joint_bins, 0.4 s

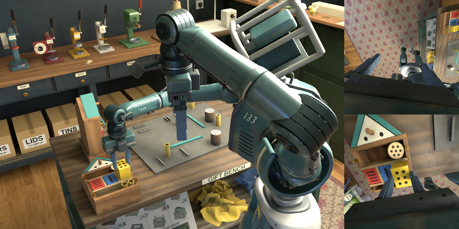R joints 69 36 -66 85 -108 99 110, 525 -203 129, 0 0 -100, -91 -41 0, 42. L joints 163 41 -119 92 -38 112 -133, 327 228 535, 0 0 -100, 0 -100 0, 110. Torso joints 489. Base. Camera 370 937 935, -3 -88 -48, -100 7 -5

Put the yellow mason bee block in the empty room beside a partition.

118 127 124 124 121 116 125 75 128 128 128 128 128 128 128 255 128 128 128 128
